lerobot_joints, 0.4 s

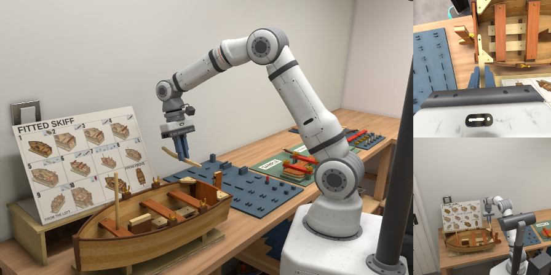R joints 10 31 92 4 76 11, 554 -69 223, -30 13 -94, 39 92 0, 11. Torso joints 528. Camera 46 1097 698, 33 -89 -30, -93 -36 4
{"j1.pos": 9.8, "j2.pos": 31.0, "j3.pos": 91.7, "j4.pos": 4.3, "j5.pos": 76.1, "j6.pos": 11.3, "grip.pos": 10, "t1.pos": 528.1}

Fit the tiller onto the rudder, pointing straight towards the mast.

{"j1.pos": 4.9, "j2.pos": 28.8, "j3.pos": 94.6, "j4.pos": -0.2, "j5.pos": 75.8, "j6.pos": -0.2, "grip.pos": 0, "t1.pos": 528.1}
